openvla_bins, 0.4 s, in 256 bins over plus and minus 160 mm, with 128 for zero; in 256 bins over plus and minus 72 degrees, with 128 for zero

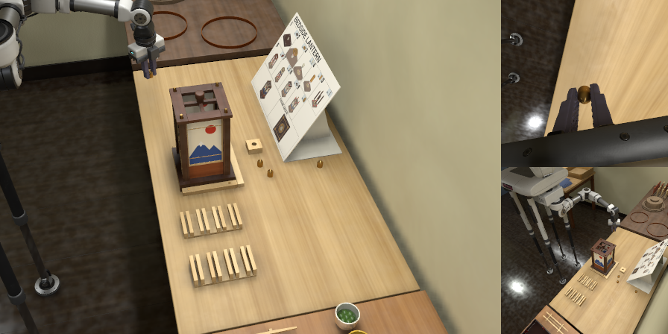R -330 -309 1958, -1 71 71, 72 -49 50, 17. Base. Camera 1275, 2 -71 -70

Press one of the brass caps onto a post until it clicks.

157 141 48 128 128 128 25 128 128 128
